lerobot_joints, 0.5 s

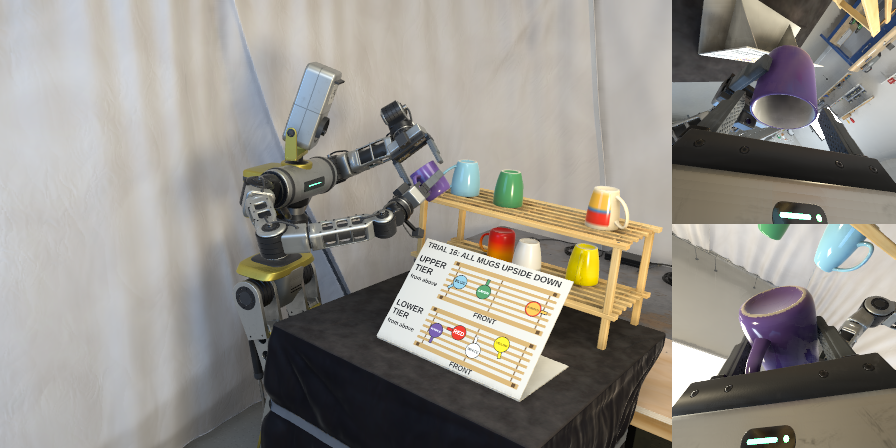R joints 75 46 -65 83 10 43 42, 552 -99 384, 20 89 41, -70 42 -58, 76. L joints 116 5 -74 74 76 -77 -14, 529 -103 411, 67 -38 -64, 73 18 65, 98. Torso joints 458. Base. Camera 1241 -1745 784, -49 82 -29, 85 52 3
{"right_j1.pos": 74.9, "right_j2.pos": 46.1, "right_j3.pos": -65.2, "right_j4.pos": 83.3, "right_j5.pos": 10.4, "right_j6.pos": 43.0, "right_j7.pos": 42.3, "right_grip.pos": 69, "left_j1.pos": 115.7, "left_j2.pos": 4.9, "left_j3.pos": -74.0, "left_j4.pos": 74.4, "left_j5.pos": 76.0, "left_j6.pos": -77.2, "left_j7.pos": -14.1, "left_grip.pos": 89, "t1.pos": 457.9, "forward.pos": 0.0, "left.pos": 0.0, "turn_left.pos": 0.0}

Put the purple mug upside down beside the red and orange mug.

{"right_j1.pos": 74.9, "right_j2.pos": 46.1, "right_j3.pos": -65.1, "right_j4.pos": 83.6, "right_j5.pos": 10.5, "right_j6.pos": 42.9, "right_j7.pos": 42.2, "right_grip.pos": 47, "left_j1.pos": 116.8, "left_j2.pos": 6.1, "left_j3.pos": -73.3, "left_j4.pos": 76.2, "left_j5.pos": 76.8, "left_j6.pos": -78.9, "left_j7.pos": -13.7, "left_grip.pos": 89, "t1.pos": 458.0, "forward.pos": 0.0, "left.pos": 0.0, "turn_left.pos": 0.0}
